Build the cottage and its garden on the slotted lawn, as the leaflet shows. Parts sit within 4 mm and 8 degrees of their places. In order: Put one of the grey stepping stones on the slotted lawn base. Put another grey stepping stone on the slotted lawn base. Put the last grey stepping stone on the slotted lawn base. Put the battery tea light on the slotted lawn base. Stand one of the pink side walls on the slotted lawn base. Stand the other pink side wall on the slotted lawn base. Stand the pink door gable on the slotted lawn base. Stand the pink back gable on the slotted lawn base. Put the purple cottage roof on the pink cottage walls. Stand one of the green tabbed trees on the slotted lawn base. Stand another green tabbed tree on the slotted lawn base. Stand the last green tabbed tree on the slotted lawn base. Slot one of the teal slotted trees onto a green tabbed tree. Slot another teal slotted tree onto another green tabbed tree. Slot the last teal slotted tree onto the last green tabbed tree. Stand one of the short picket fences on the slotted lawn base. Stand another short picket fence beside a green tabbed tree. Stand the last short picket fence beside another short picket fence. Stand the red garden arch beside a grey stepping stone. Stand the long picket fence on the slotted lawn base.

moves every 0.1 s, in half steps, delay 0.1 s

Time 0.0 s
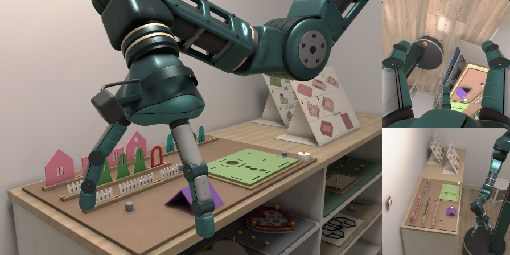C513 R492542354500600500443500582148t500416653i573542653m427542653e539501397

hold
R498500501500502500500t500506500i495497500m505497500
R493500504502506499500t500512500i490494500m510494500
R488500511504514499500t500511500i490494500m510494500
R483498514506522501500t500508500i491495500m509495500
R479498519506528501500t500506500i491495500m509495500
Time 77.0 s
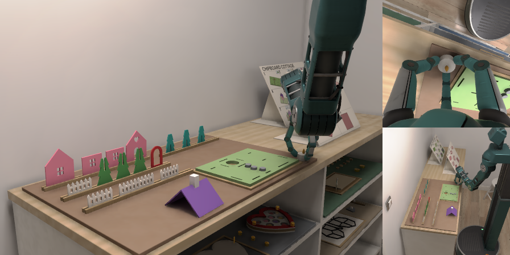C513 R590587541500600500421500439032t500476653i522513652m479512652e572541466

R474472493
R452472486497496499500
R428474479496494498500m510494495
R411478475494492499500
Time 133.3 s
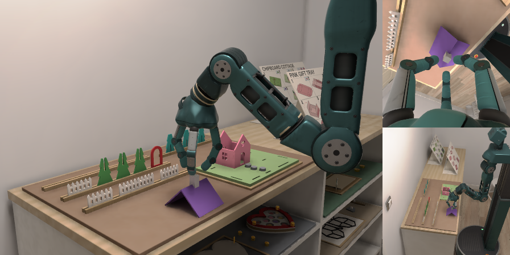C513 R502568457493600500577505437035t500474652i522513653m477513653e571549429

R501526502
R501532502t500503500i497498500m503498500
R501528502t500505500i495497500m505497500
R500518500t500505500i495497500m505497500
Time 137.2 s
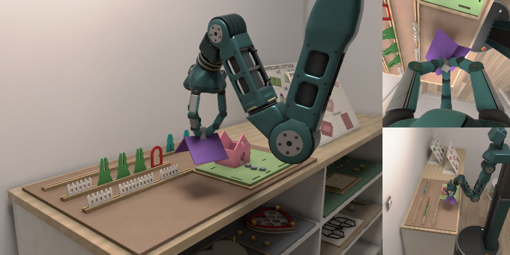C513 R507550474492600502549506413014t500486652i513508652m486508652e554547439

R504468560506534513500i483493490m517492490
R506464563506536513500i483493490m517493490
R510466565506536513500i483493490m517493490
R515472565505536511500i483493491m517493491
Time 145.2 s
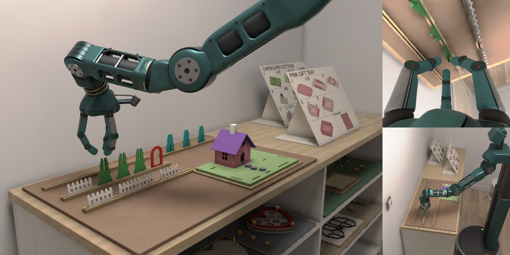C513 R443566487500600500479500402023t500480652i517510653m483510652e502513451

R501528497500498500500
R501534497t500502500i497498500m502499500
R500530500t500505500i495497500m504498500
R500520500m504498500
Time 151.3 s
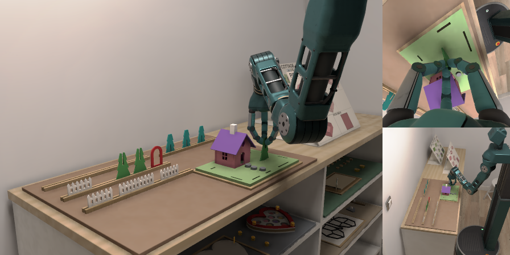C513 R556574532504600496478497402001t500492650i509505652m493504650e563544459

hold
R500500500t500509495i482489488m513492491
Rt500501498i491495493m505497496
Rt500493502i502501499m494503501
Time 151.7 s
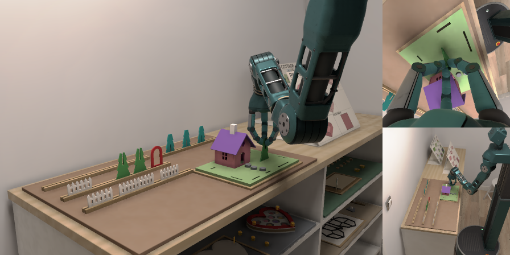C513 R556574532504600496478497402001t500492650i510506652m493504650e563544459

Rt500490502i506504500m491505502
Rt500490503i506504501m490506503
hold
R500496500t500498500i502501500m498501501
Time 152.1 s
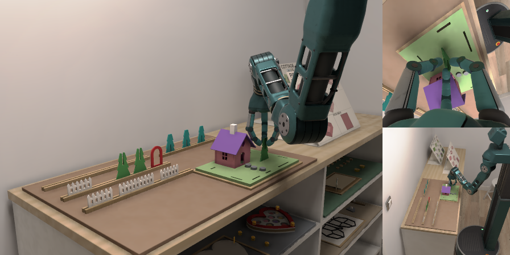C513 R556574532504600496478497402019t500482653i515509652m485509652e563544459

R500486500
R497472499t500501500
R488450496
R474432491
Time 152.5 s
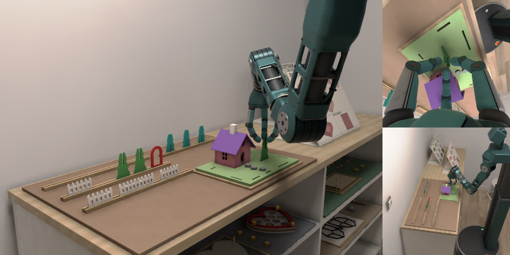C513 R556570532504600496478497402021t500481653i516509652m484509653e563544460

R453426484502500499500
R431428476t500498500i501501500m498501500
R416438472502500499500
R407450469
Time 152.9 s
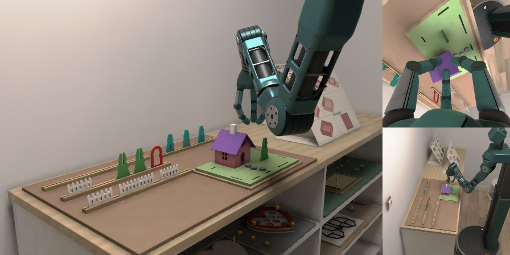C513 R544554528504600498478499402022t500481653i517510652m483510653e557541465

R403462467503500501500
R403470467503500501500
R402478465502500499500
R399482464502500499500
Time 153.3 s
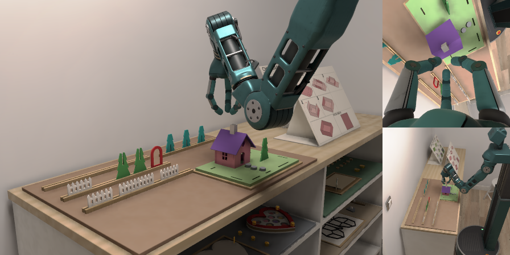C513 R524547521505600500478501402024t500480653i517510652m482510653e545537467

R397488466503500501500
R396494464503500501500
R396498464503498501500
R397502466504498499500
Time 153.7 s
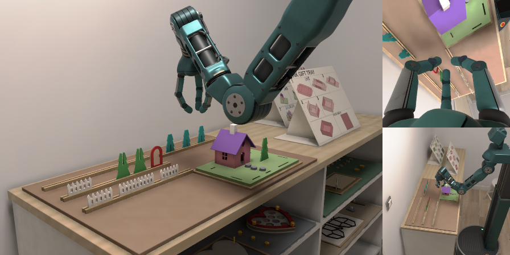C513 R504545515505600502478503402024t500480653i517510652m482510653e532533464

R397508466
R399514464503500501500
R400518466503500501500
R400524466503500501500
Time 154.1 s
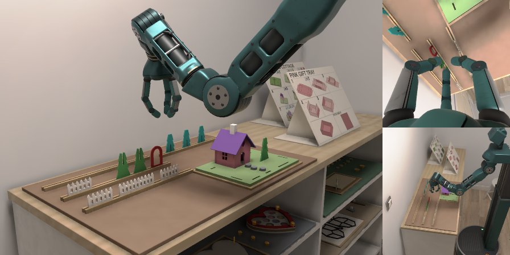C513 R480547507506600505479506402024t500480653i517510652m482510653e521528460

R403534467503500501500
R408542468503500501500
R424554474503500501500
R443560480
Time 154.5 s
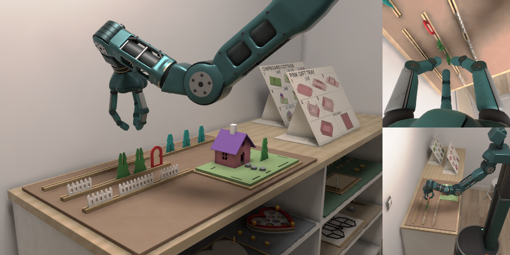C513 R459554500507599507479508403024t500480653i517510652m482510653e510520456

R466554489501498502500
R485542496
R497528499
R500514500
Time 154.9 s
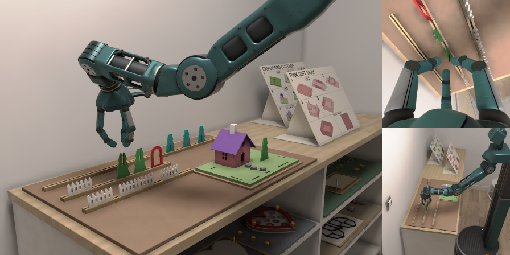C513 R453565498507599508480509403024t500480653i517510652m482510653e506517454

R500506500
R500504500
hold
hold
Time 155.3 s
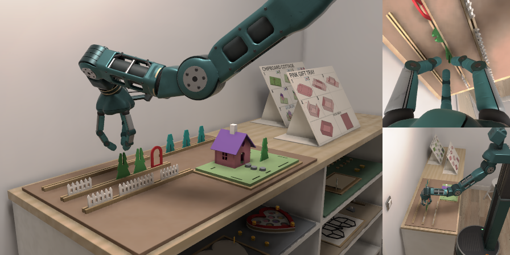C513 R453566498507599508479509403024t500480653i517510652m482510653e507517454

hold
R502508499
R502518499
R502528499
R502532499t500504500i498499500m503498500
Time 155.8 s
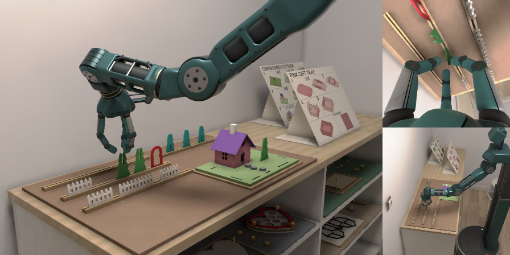C513 R453569498507599508480509403024t500480653i517510652m482510653e507518453

R502530499t500506500i496498500m505497500
R500520500t500506500
Rt500506500i496498500m505497500
R500502500t500506500i496498500m505497500
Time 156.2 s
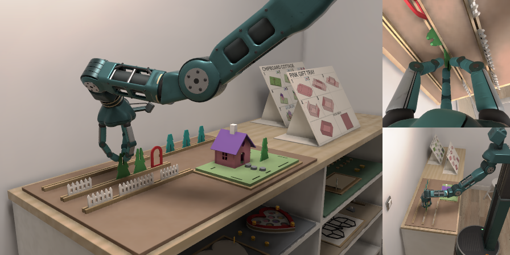C513 R453574498507599508480509403015t500485653i515508652m486508653e507518453

Rt500506499i496498500m505497499
Rt500506499i496497500m506497499
Rt500501500i500500499m505497500
Rt500499500i500500499m505497500
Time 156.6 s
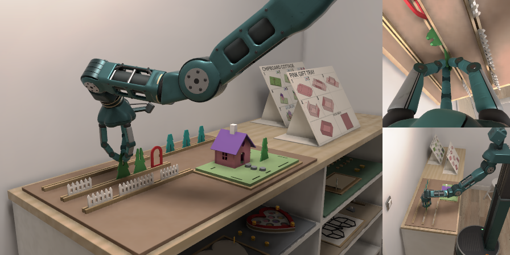C513 R453575498507599508480509403004t500492653i512507653m492505653e508518453

Rt500505497i493496496m505497496
Rt500512494i485491492m512493491
Rt500517491i478487487m518489486
Rt500516491i479488487m519489486
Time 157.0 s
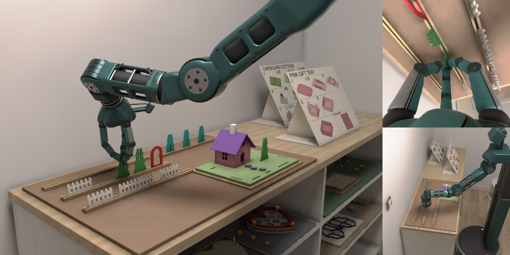C513 R453575498507599508480509403002t500492652i511506652m494504652e508518453

hold
hold
R500490500
R500478500
R504460502
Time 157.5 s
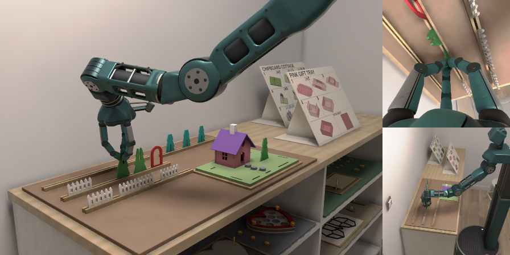C513 R453573498507599508479509403000t500493652i510506652m494503652e508518453

R514444503
R538434510
R564434517499500498500
R587446521498500497500
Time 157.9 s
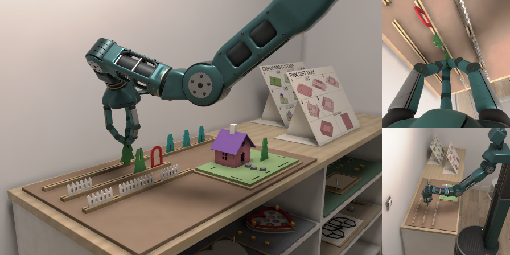C513 R459561499506599508480509403000t500493652i510506652m494503652e510521453

R599460525498500497500
R606476528
R607488527498500497500
R607498527
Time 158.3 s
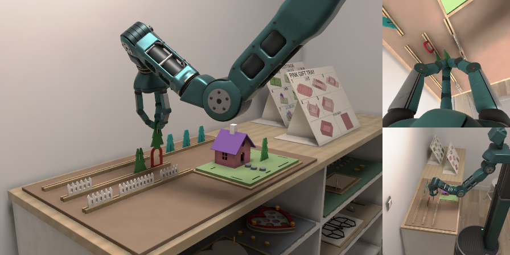C513 R480554504507600507480508402000t500493652i510506652m494503652e520529456

R606508528498502497500
R604520526498502497500
R600532527
R585546522499500496500
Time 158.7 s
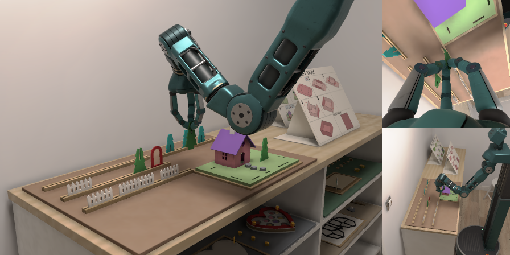C513 R502556510509599505479507402000t500494652i510506652m494503652e534537456

R566556516
R540554509
R517544503
R503528501
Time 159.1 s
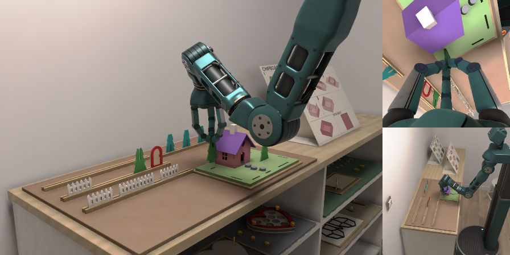C513 R515567512511599504479506402000t500494652i510506652m494503652e546543453

R500514500
R498506501
hold
hold
